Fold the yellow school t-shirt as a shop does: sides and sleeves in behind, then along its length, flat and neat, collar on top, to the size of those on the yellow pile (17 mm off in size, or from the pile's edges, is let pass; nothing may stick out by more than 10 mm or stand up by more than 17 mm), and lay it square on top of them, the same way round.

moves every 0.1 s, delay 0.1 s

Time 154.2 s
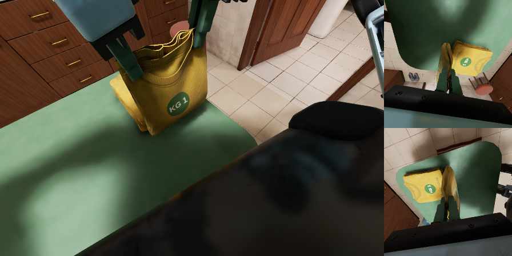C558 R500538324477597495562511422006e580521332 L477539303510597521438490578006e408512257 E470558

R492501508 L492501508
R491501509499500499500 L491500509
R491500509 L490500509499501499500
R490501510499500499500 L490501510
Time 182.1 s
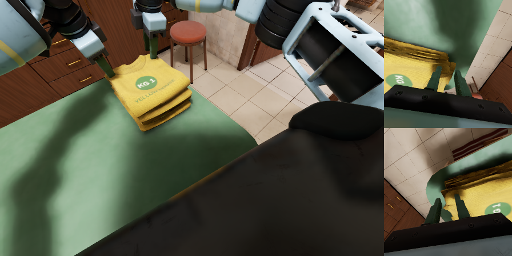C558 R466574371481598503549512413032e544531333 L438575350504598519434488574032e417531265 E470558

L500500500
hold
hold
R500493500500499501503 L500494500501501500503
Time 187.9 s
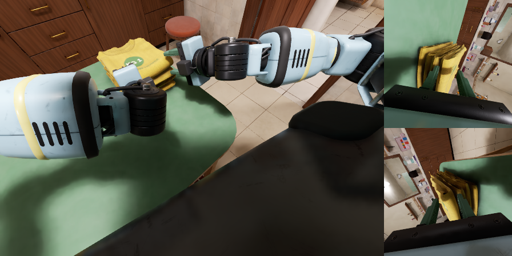C558 R482573359431542559526591467044e598548326 L457574339458541581474409533043e413528263 E470558

R497501504 L497501503
R494501508 L494501507
R492501509 L493501508
R493501509501501500497 L493501508500500500497
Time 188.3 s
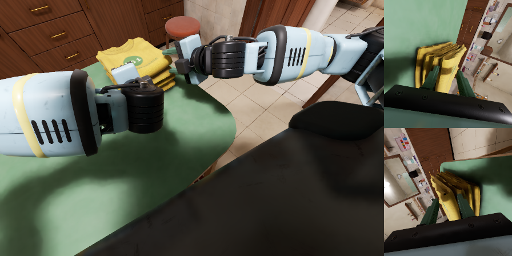C558 R480573362431542559526591467044e595548327 L455575341458541581474409533043e412528263 E470558

R494501508 L495501507
R496501505500500500495 L496502506500500500495
R498503502 L499503503500500500495
R500505499500500500495 L501505500500500500495
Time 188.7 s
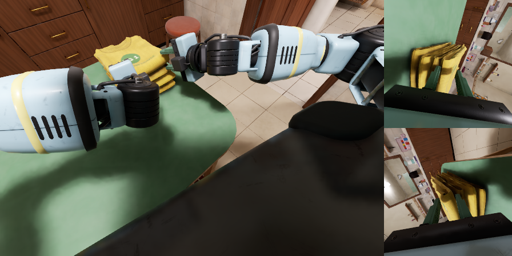C558 R478574364431541559526591467036e594549328 L453575343458541581474409533034e412529263 E470558

R501506498 L501506498500500500495
R502506499500500500495 L501505498500500500495
R502505499 L501505499500500500495
R501505498500500500495 L502505499500500500495
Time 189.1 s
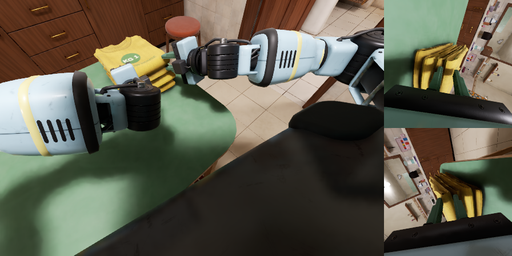C558 R479576363431541559526591467026e594550327 L454577342458541581474409533024e412530263 E470558

R501504498 L501504499500500500495
R501503499500500500495 L501503499500500500495
L500502499499500500495
R500501500500500500495 L500501500500500500495
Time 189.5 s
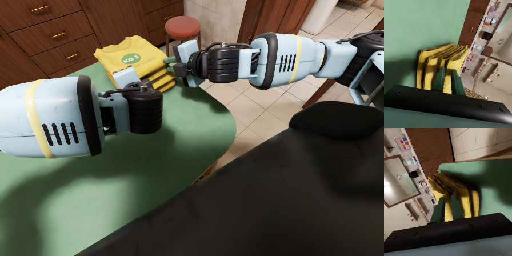C558 R479577363431541559526591467016e595551327 L454579342458542581474409533014e412531263 E470558

L500500500500500500496
R500500500500500500497 L500500500500500500497
hold
R500499500500500500497 L500500500500500500497
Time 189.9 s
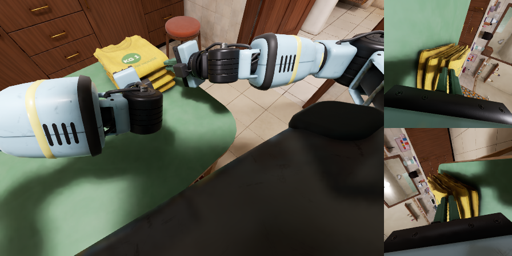C558 R479577363431541559526591467006e595551327 L454579342458541581474409533006e412531263 E470558

L500500500
hold
hold
R500499500 L500498500
R500497500 L500497500500500500504
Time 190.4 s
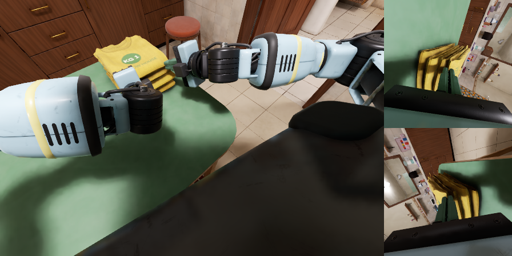C558 R479577363431541559526591467002e595551327 L454578342458542581474409533003e412531263 E470558

R499496501 L499496501
R498497502 L498496502
R497498504 L497497504
R496499505 L496499505
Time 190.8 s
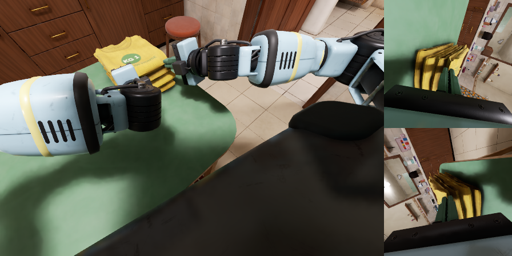C558 R479576364431541559526591467002e594550327 L454577343458542581474409533003e412530263 E470558

R497501504 L497501504
R498503503 L498503503
R499504502 L499504502
R499504501 L499505501e500499500
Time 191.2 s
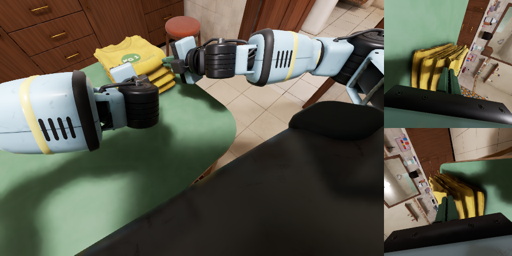C558 R478577365431541559526591467002e593551328 L453578344458541581474409533003e412531263 E470558

R499504500 L499505500
R500503500 L500504500
R500503500
hold
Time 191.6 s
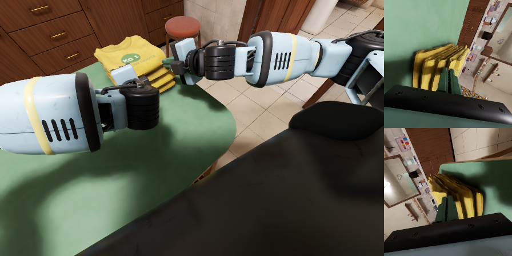C558 R478577365431541560526591467002e593551328 L453579344458541581474409533003e412531263 E470558

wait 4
R499501501 L500501500
R499502501 L500502500
L500503500
R500503500
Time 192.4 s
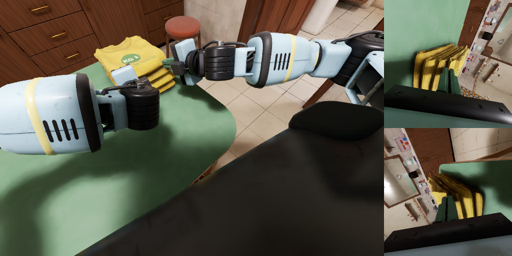C558 R478578365431541560526591467002e593551328 L453579344458541581474409533003e412531263 E470558

R500502499 L500502500
R501501498 L501501499
R502501497 L502501497
R503501496 L503501496
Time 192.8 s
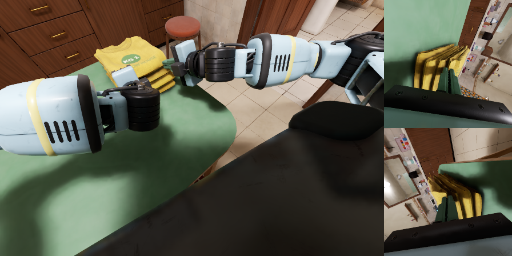C558 R478578364431541560526591467002e593552327 L453579344458541581474409533003e412531263 E470558

R503501496 L503501496
R503501497 L503501497
hold
hold
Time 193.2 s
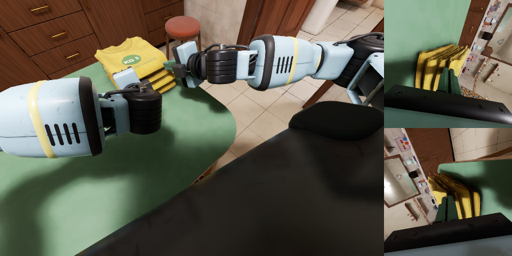C558 R479578363431541560526591467002e594552327 L454580342458541581474409533003e413531263 E470558

hold
L501500500
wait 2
R500498500 L500498500
R501495500 L500495500
R501494500 L500494499
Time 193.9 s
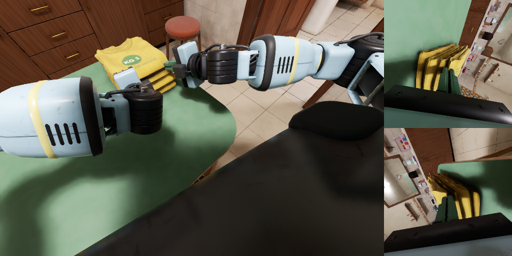C558 R479578363431541559526591467002e594551327 L454579342458542581474409533003e413531263 E470558

R501495499 L501495498
R502497497 L502497498
R502498497 L502499497
R502499497 L503500497
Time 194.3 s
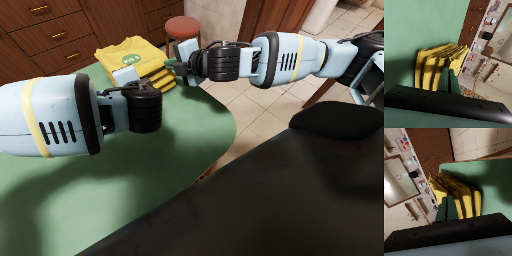C558 R480576362431541559526591467002e595551327 L455577341458542581474409533003e412530263 E470558

R502500496 L503500497
hold
hold
hold
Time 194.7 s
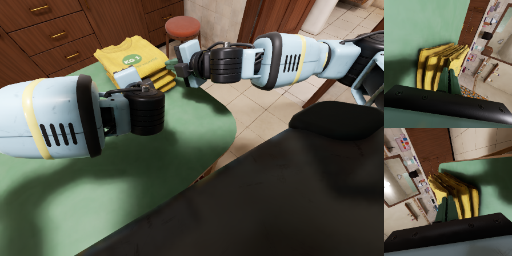C558 R480576361431541559526591467002e596551326 L456577340458542581474409533003e413530263 E470558

R502500499e501495500 L501501498
R503500498e502495500 L502501497
R502500498e503500499 L502500497
R501501498499500500510e502502499 L501500498500500500510
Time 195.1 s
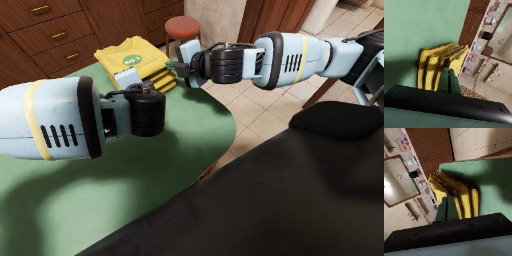C558 R481576360431541559526591467002e596550326 L456578339458542581474409533003e413530263 E470558

R500499499e500499500 L500498500500500500509
R500498500500500500517 L499497501500500500516
R499495501 L499495501
R500494500500500500504 L500495500500500500513
